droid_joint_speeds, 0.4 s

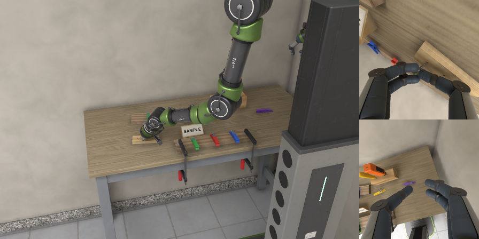R joints 20 -2 130 48 -99 92, 508 -272 361, 50 -5 -87, -21 -98 -6, 25, tips 0 -22 145, 12 20 146, -12 21 146. L joints 43 3 65 9 -32 -109, 498 465 32, 71 -29 -64, -8 88 -48, 0, tips 0 7 129, 12 -9 131, -12 -5 129. Torso joints 824. Base. Camera -956 724 1038, 82 -22 -53, -27 -96 -1

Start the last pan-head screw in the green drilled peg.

[0.00, 0.00, 0.00, 0.00, 0.00, 0.00, 0.80, 0.000, 0.000, 0.000, 0.000, 0.000, 0.000, 0.000, 0.000, 0.000, 0.01, 0.00, -0.02, 0.01, 0.01, -0.01, 1.00, 0.000, 0.000, 0.000, 0.000, 0.000, 0.000, 0.000, 0.000, 0.000, 0.000, 0.000, 0.000, 0.000]
